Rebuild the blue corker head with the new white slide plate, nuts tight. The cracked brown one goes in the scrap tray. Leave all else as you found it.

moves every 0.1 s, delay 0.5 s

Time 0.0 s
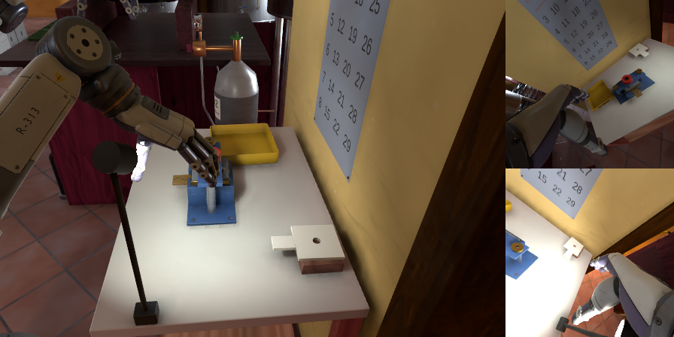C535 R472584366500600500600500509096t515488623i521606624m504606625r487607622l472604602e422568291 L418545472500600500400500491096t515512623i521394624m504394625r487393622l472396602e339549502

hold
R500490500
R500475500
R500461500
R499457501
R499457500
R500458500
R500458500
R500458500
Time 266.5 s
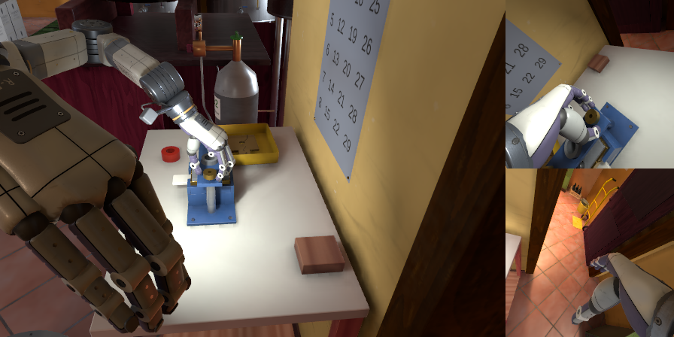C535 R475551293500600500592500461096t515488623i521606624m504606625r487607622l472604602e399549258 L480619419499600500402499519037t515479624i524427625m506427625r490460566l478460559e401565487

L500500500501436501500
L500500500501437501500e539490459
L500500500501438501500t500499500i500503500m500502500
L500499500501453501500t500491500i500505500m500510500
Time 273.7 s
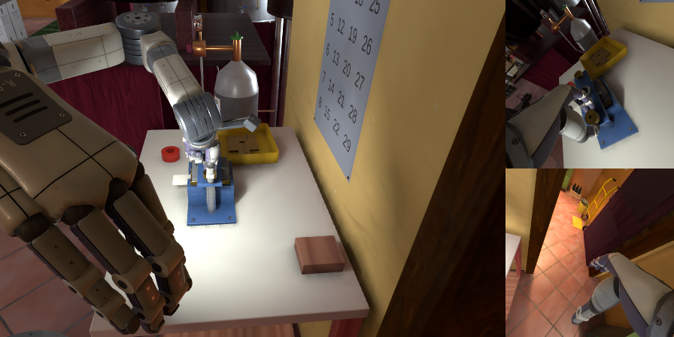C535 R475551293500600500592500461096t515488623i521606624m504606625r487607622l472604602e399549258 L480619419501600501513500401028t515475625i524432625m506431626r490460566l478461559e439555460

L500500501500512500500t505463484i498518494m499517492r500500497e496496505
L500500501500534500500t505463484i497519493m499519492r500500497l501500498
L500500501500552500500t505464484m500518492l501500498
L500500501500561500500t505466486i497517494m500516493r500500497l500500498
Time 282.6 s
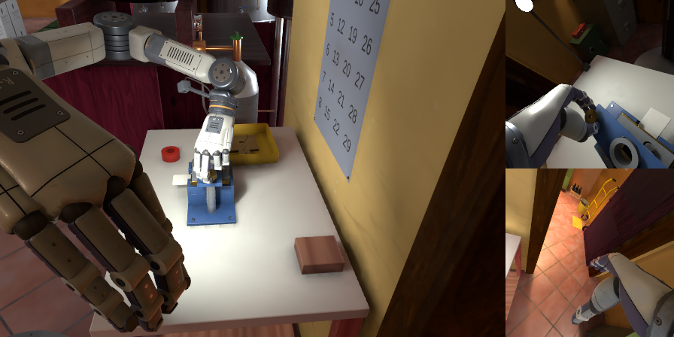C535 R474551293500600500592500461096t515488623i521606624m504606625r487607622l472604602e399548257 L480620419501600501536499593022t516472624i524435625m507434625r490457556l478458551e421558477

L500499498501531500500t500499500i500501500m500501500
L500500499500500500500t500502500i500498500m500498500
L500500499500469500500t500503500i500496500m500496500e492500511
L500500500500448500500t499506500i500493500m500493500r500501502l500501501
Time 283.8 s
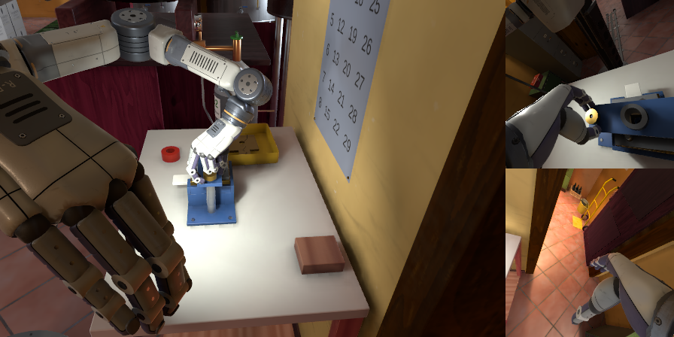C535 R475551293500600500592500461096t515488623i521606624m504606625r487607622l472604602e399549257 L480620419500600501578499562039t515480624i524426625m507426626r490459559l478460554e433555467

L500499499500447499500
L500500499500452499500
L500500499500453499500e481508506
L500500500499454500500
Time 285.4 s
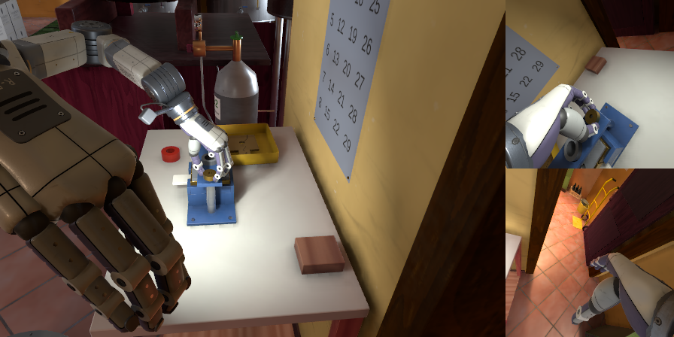C535 R475551293500600500592500461096t515488623i521606624m504606625r487607622l472604602e399549257 L480620419500600500405500532023t515472624i524434625m506435625r490459563l479461557e400566488

L501499499500546500500
L501500499500548500500t503463483m501516493r499499498l500499498
L501500499499550500500
L501500499499554500500
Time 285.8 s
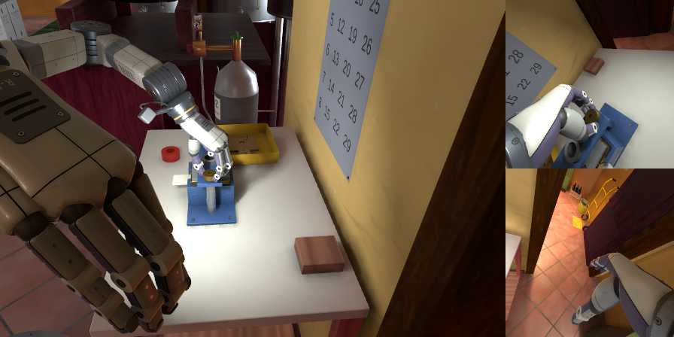C535 R475551293500600500592500461096t515488623i521606624m504606625r487607622l472604602e399549257 L480620419500600500409500540022t515471624i523434625m505436624r491460560l480461555e399566488

L501500499500557500500
Re500499500 L500500499500556500500r500498499l500499499e544484474
L500499499500548500500
L500499499500540500500
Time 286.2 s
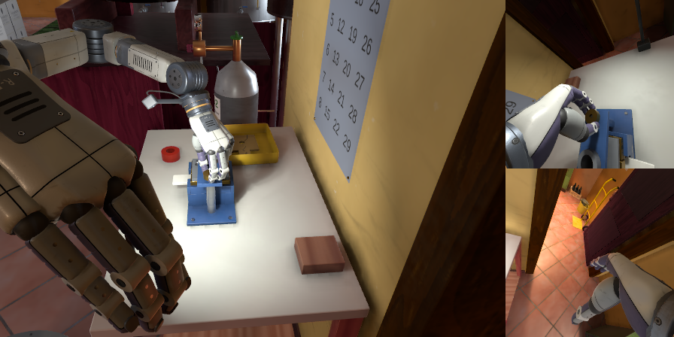C535 R475551293500600500592500461096t515488623i521606624m504606625r487607622l472604602e399549257 L480620419500600501446499584022t515471624i523434625m505436624r490460558l479460553e403564487

L500500499500534500500
L500499500501532501500e525493478
L499499500501532501500
L499499500501532500500t499463484m500515494l500499500
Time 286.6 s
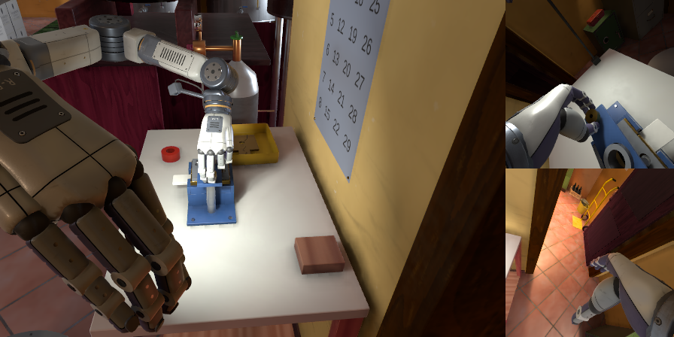C535 R475551293500600500592500461096t515488623i521606624m504606625r487607622l472604602e399548257 L480620419500600500515500599022t515471624i523434625m506436625r490459557l479459551e417560480

L499499500500532500500e520493479
L499499501500532500500
L499500501501532500500t495464483i499521492
L499500502501531500500
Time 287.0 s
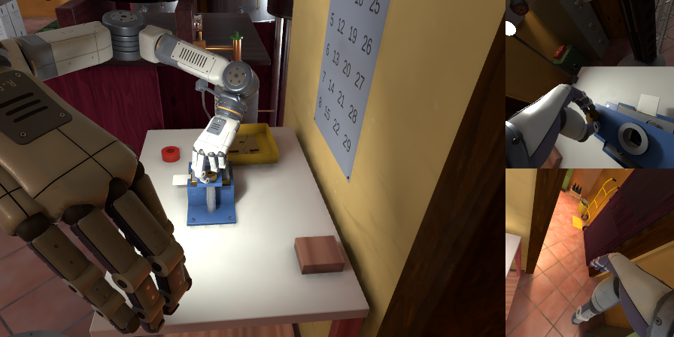C535 R475551293500600500592500461096t515488623i521606624m504606625r487607622l472604602e399548257 L480620419500600499559500580022t518471624i523434625m506436624r490457556l478459551e428557472

L499500502501521500500t492465484m500512494
Lt490466484i497520493
hold
hold
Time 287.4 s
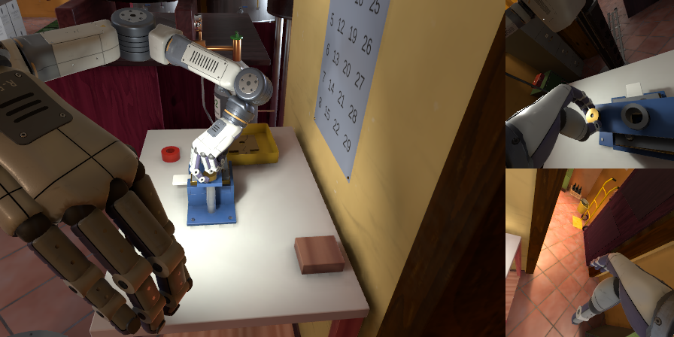C535 R475551293500600500592500461096t515488623i521606624m504606625r487607622l472604602e399548257 L480620418500600499587500550021t521471624i522433625m506437625r490457556l478458551e435554465

Lt488466484
L499499503500499500500t495483494i498510497m501506497
L498499503500495500500t501500500i500501500m500501500
L498499503500494500500t500502500i500498500m500498500
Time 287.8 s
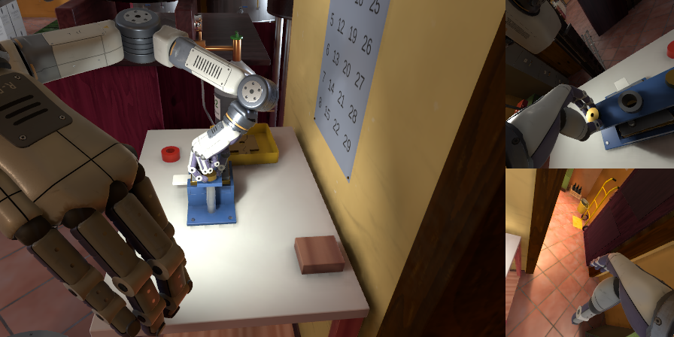C535 R475552293500600500592500461096t515488623i521606624m504606625r487607622l472604602e399548257 L480620418500600500597500524020t523470624i525433625m505438624r490457556l478458551e439554460

Lt500504500i500496500m500496500
Lt497509500i500491500m500489500r500501502l500501501
Lt494510500i499493500m501489500r500502504l501503503
Lt494506500i499498500m502491500r500501503l500502504
L501499500t495502500i499501500m502497500r500501506l501502506
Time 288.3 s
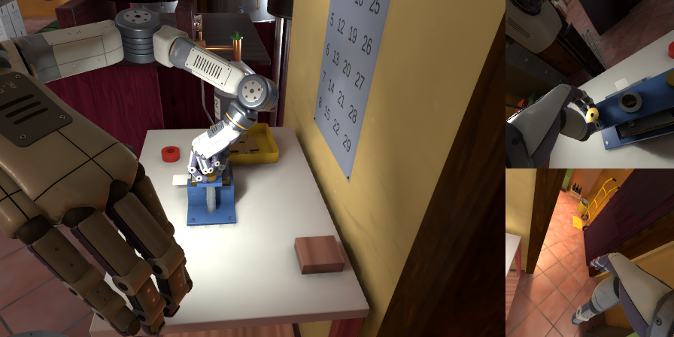C535 R475552293500600500592500461096t515488623i521606624m504606625r487607622l472604602e399548257 L480620418500600499596500527021t523471624i525432625m504438625r490457556l478458551e438554461

L500491500500497500500t497499500r500501505
L499481503500492500500t498506500i500494500m500495500r500501505l501500504
L491477516500476500500t499512500i500487500m500488500r500500502l500500502e477498526
L483480531500459500500r500500502e456505545
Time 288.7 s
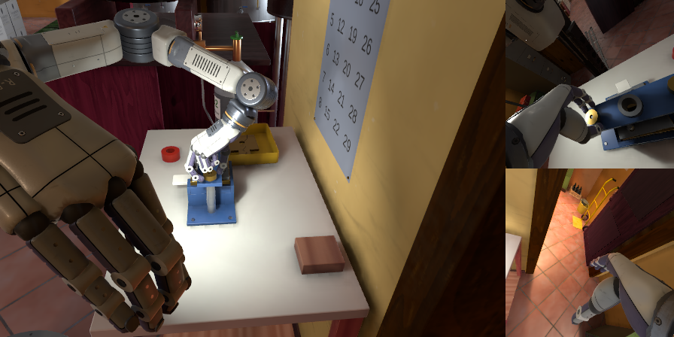C535 R475551293500600500592500461096t515488623i521606624m504606625r487607622l472604602e399548257 L480620419500600500596500529038t521479624i525425625m504428625r490458558l478459552e438554462

L476488544500447500500l500500501
L474495549500444500500t500503500
L473499550500442500500
L473500549499442500500
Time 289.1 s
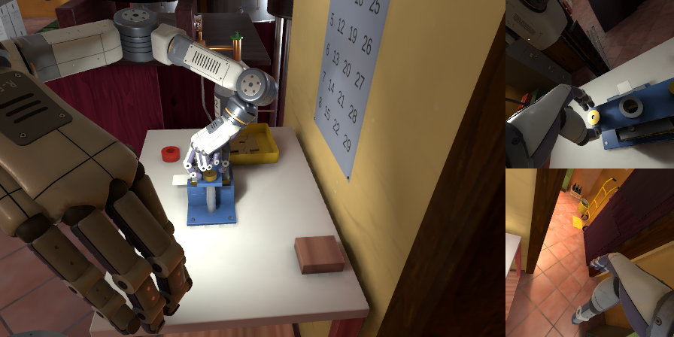C535 R475551293500600500592500461096t515488623i521606624m504606625r487607622l472604602e399548257 L480617419500600500594500533043t516482624i524425625m506424625r490460564l479461558e437554463

L473500548499442500500e415543524
L473502549500442501500e417541513
L473506548500442501500
L474513548500442501500
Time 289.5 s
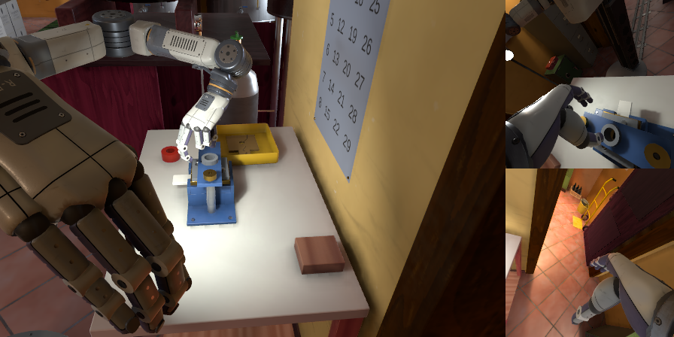C535 R475551293500600500592500461096t515488623i521606624m504606625r487607622l472604602e399549257 L472611433501600500558499581065t515493624i524413625m506413625r490460566l478461559e415559481

L476523544500442500500e425520491
L478531540500443500500e432515487
L480536536500443500500e440512484
L481539535500443500500
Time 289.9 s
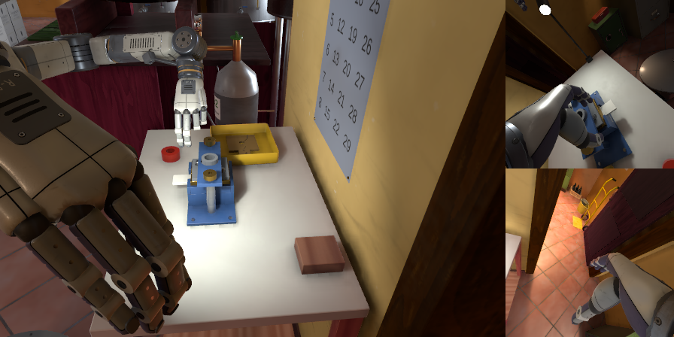C535 R475551293500600500592500461096t515488623i521606624m504606625r487607622l472604602e399548257 L461611451501600500485500599066t515494624i524413625m506413625r490460566l478461559e383575490

L484538531500446500500e462488490
L486536526500452500500e476475497
L491529517501463500500e490476502
L495521509501475500500e499486503
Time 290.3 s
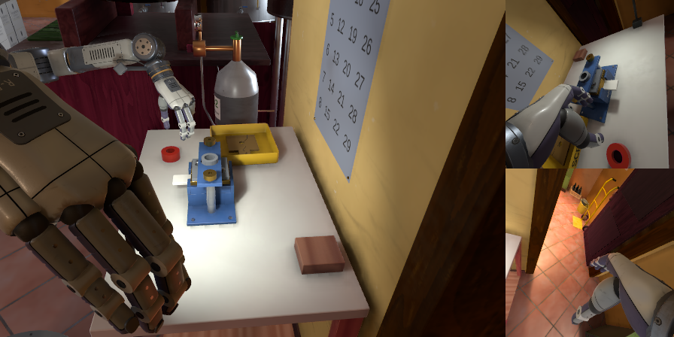C535 R474551293500600500592500461096t515488623i521606624m504606625r487607622l472604602e399549257 L452619468500600500421500561066t515494624i524413625m506413625r490460566l478461559e354584487

L499512503500487500500e503492503
Le503491503
Le503489503
Le502489503
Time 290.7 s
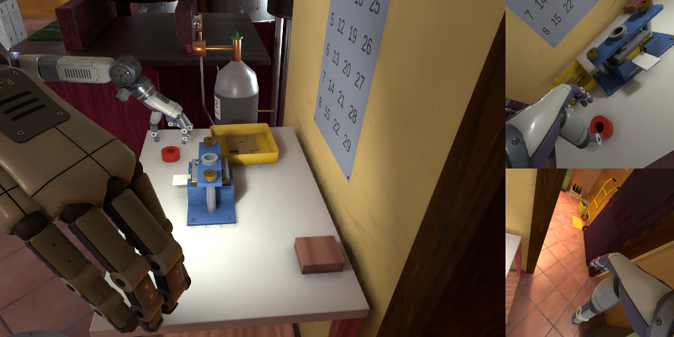C535 R474551293500600500592500461096t515488623i521606624m504606625r487607622l472604602e399548257 L445633481500600500400500493066t515494624i524413625m506413625r490460566l478461559e338580483

L500500500
hold
hold
L500505500e503495502
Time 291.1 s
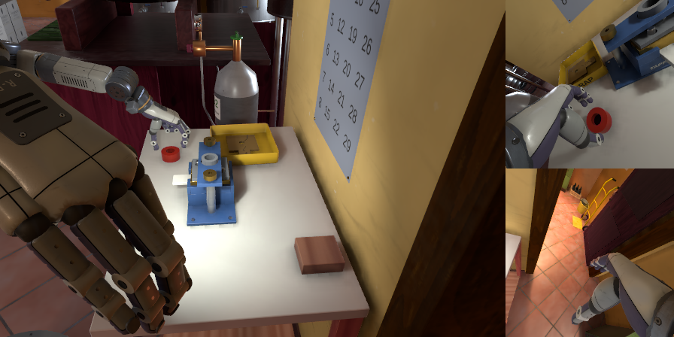C535 R475551293500600500592500461096t515488623i521606624m504606625r487607622l472604602e399548257 L443639483500600500404500471066t515494624i524413625m506413625r490460566l478461559e338576484

L500510500e505496502
L500514500e506494503
L500514500e506497502
L500513500e506495503
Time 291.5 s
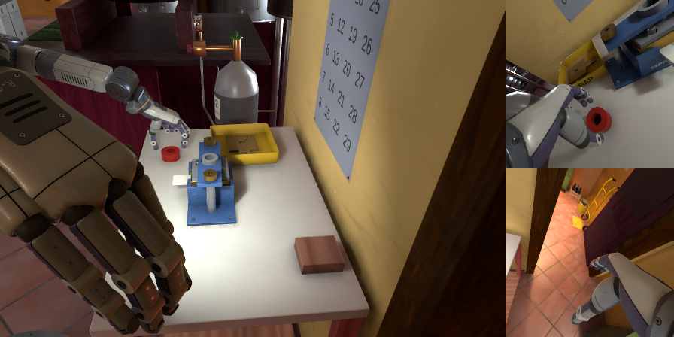C535 R475551293500600500592500461096t515488623i521606624m504606625r487607622l472604602e399549257 L443639483500600500404500471066t515494624i524413625m506413625r490460566l478461559e339573484

L500509500t500493500i500506500m500506500e506496502
L500505500t500487500i500512500m500512500e505492503
L500502500501499500500t500487500i500512500m500512500e504493502
Lt500496500i500502500m500501500e504492502
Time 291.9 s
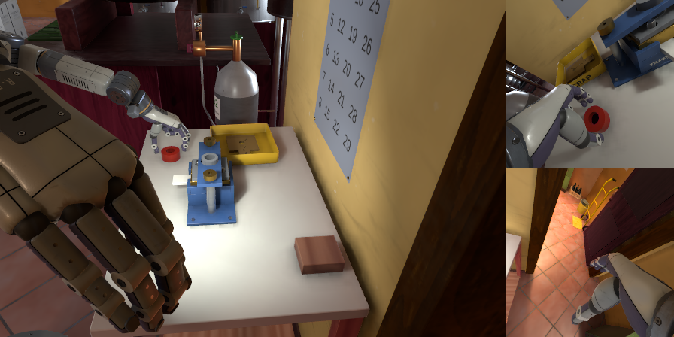C535 R475551293500600500592500461096t515488623i521606624m504606625r487607622l472604602e399548257 L443643483500600500404500471066t515494624i524413625m506413625r490460566l478461559e340572485

L500500500500500500500t501483497i499506499m500505498r500500498l501500498
Lt503468493i498513498m500512497r500500497e503491502
Lt503463489i498518496m500517495l501500497
Lt503465490r500500497
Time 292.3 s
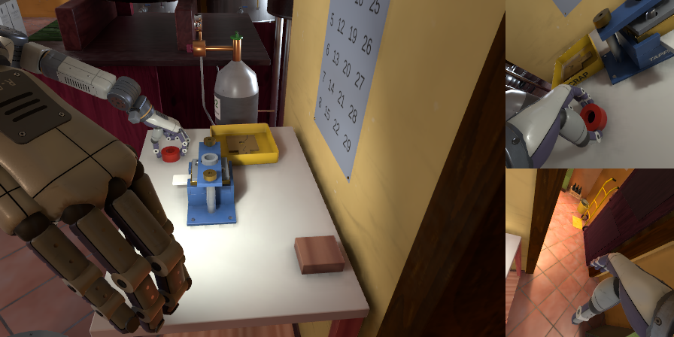C535 R475551293500600500592500461096t515488623i521606624m504606625r487607622l472604602e399548257 L443646483500600500404500471051t515486624i524420625m506420625r490460566l478461559e342569486

Lt504463488i498522495m499520494r500500497l501500497
Li498522496
Lr500500497l500500498
Lm500519495l500500498
